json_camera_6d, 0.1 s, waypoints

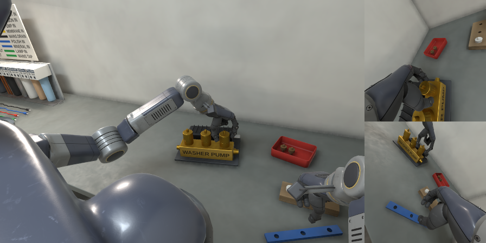R 300 210 561, 11 85 51, 0 -52 86, 28, tips 15 26 125, 24 68 126, 7 69 126, -10 41 66, -22 39 59. L 149 52 844, 10 85 51, -93 26 -26, 43, tips 15 -18 124, 24 -75 125, 7 -76 125, -10 -40 64, -22 -40 56. Base. Camera 594, -11 -85 -51
{"right": {"position": [0.300, 0.210, 0.561], "rotation": [-0.994, 0.091, 0.055, 0.000, -0.517, 0.856], "gripper": 0.028, "thumb": [0.015, 0.026, 0.125], "index": [0.024, 0.068, 0.126], "middle": [0.007, 0.069, 0.126], "ring": [-0.010, 0.041, 0.066], "little": [-0.022, 0.039, 0.059]}, "left": {"position": [0.149, 0.052, 0.844], "rotation": [0.361, 0.447, -0.819, -0.928, 0.264, -0.264], "gripper": 0.043, "thumb": [0.015, -0.018, 0.124], "index": [0.024, -0.075, 0.125], "middle": [0.007, -0.076, 0.125], "ring": [-0.010, -0.040, 0.064], "little": [-0.022, -0.040, 0.056]}, "base": [0.000, 0.000, 0.000]}

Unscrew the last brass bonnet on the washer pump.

{"right": {"position": [0.300, 0.211, 0.561], "rotation": [-0.994, 0.085, 0.067, 0.014, -0.514, 0.858], "gripper": 0.028, "thumb": [0.015, 0.025, 0.125], "index": [0.024, 0.068, 0.125], "middle": [0.007, 0.069, 0.126], "ring": [-0.010, 0.041, 0.066], "little": [-0.021, 0.039, 0.059]}, "left": {"position": [0.151, 0.051, 0.843], "rotation": [-0.283, 0.517, -0.808, -0.953, -0.057, 0.297], "gripper": 0.031, "thumb": [0.015, -0.023, 0.124], "index": [0.024, -0.071, 0.125], "middle": [0.007, -0.071, 0.125], "ring": [-0.010, -0.040, 0.066], "little": [-0.021, -0.039, 0.060]}, "base": [0.000, 0.000, 0.000]}
